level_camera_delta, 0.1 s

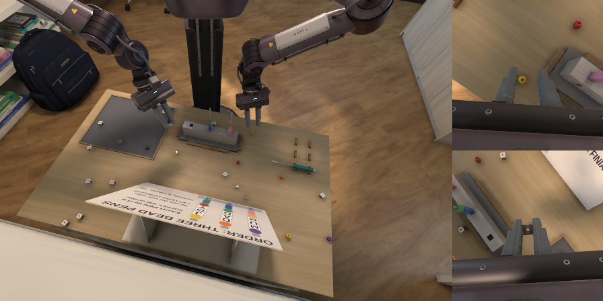R -153 552 423, 35 87 -36, -71 0 -71, 13. L 139 650 503, 15 88 -46, -95 0 -31, 28. Base. Camera 786, 5 86 50, 100 -5 0

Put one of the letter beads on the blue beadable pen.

R547482523501474500487 L505514505498501499500 B500500500
